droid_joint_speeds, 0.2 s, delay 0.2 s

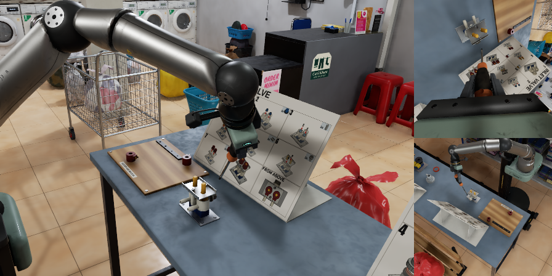R joints 103 43 -47 75 66 86 -48, -259 -550 218, 41 -41 -81, 83 -20 52, 33. Torso joints 514. Base. Camera -825 -73 582, 74 -51 -43, -56 -83 3

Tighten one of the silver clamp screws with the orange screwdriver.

[-0.13, -0.06, 0.04, -0.19, -0.37, 0.16, -1.11, 0.75, 0.000, 0.000, 0.000, 0.00]
